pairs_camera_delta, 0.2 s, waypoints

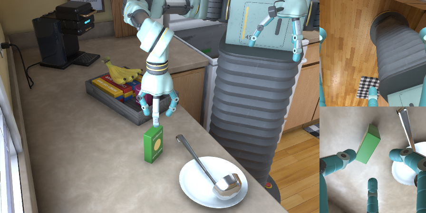R -7 27 883, 0 84 54, 83 30 -46, 59, tips 0 -37 147, 33 18 146, -33 19 147. L 357 -179 863, 0 84 54, -94 -18 28, 142, tips 0 82 147, 71 -41 147, -71 -41 147. Camera 669, 0 -84 -54

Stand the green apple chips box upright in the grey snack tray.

R: position x=-2 y=+33 z=+22 rotation rx=+0.0 ry=-1.7 rz=-1.1 grip=-1 thumb thumb_x=+0 thumb_y=+0 thumb_z=+0 index index_x=+0 index_y=+0 index_z=+0 middle middle_x=+0 middle_y=+0 middle_z=+0 | L: position x=+0 y=+0 z=+0 rotation rx=+0.0 ry=+0.0 rz=+0.0
